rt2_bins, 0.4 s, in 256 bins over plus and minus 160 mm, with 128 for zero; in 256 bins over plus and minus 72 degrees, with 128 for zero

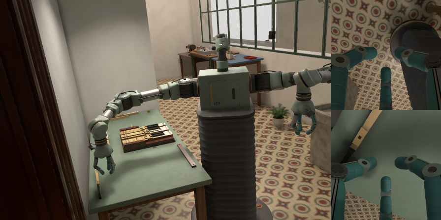R 449 -607 77, 0 1 -100, -59 81 1, 32, tips 0 -24 147, 21 12 146, -20 12 147. L 370 331 220, 0 0 -100, 52 -85 0, 31, tips 0 24 147, 20 -12 147, -21 -12 147. Base. Camera 1597 -23 771, -93 -20 -31, -17 98 -12

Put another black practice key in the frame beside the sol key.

0 124 88 125 127 128 120 198 128 128 128 128 128 128 128 128 128 128 128 128 128 128 128 199 128 128 128 128 128 128 128 128 128 128 128 128
